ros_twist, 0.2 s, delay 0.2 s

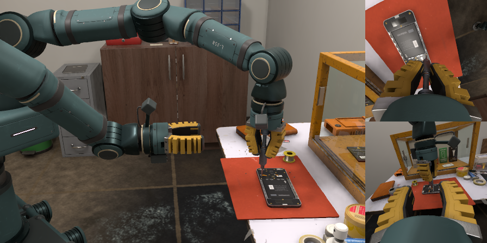R 561 318 123, 70 72 0, 72 -70 -1, 46. L 675 420 87, 0 0 -100, -98 -22 0, 9. Camera 1009 -212 447, -63 68 -38, 74 67 -2

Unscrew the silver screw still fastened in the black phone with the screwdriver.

right_twist: {linear: {x: 0.000, y: 0.000, z: 0.000}, angular: {x: 0.00, y: 0.00, z: 0.00}}
right_gripper: {position: 0.045}
left_twist: {linear: {x: 0.004, y: 0.005, z: 0.000}, angular: {x: 0.00, y: -0.01, z: 2.16}}
left_gripper: {position: 0.003}
